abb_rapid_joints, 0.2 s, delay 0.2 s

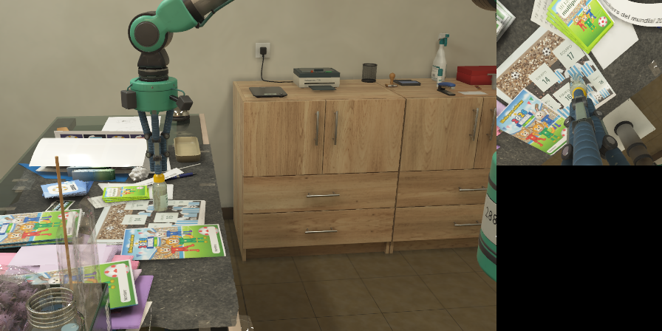R joints 9 42 13 67 0 58 -9, 909 -142 107, 0 0 -100, 0 -100 0, 9. Torso joints 158. Camera 845 1032 508, -11 -94 -32, -99 12 1
MoveAbsJ [9.1,41.9,12.7,67.1,-0.2,58.3,-9.0], vmax, fine, tool0;
g_MoveTo 9.3;
Set_torso [157.6];

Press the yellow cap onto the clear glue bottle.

MoveAbsJ [9.2,42.0,12.8,67.1,-0.2,58.2,-9.0], vmax, fine, tool0;
g_MoveTo 49.5;
